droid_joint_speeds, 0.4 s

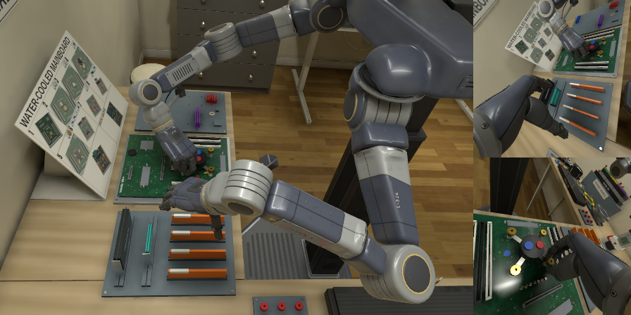R joints 3 64 -76 48 98 -88 -100, 452 37 42, 0 0 -100, -78 63 0, 8, tips 12 36 124, 24 57 125, 6 59 125, -10 40 59, -21 39 54. L joints 86 62 -72 108 86 -81 -30, 413 309 192, 0 0 -100, -71 70 0, 96, tips 15 12 123, 21 -106 124, 4 -106 125, -13 -107 122, -28 -104 102. Torso joints 607. Base. Camera 424 746 825, -12 -69 -72, -99 6 10

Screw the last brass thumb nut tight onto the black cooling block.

[0.02, -0.01, 0.00, 0.03, -0.01, 0.02, 0.04, 1.00, 0.006, 0.015, -0.008, -0.001, -0.003, -0.002, 0.000, -0.006, -0.004, -0.002, 0.004, -0.006, -0.002, 0.005, -0.006, 0.00, 0.00, 0.00, 0.00, 0.00, 0.00, 0.00, 0.00, 0.000, 0.000, 0.000, 0.000, 0.000, 0.000, 0.000, 0.000, 0.000, 0.000, 0.000, 0.000, 0.000, 0.000, 0.000, 0.000, 0.000, 0.000, 0.000]
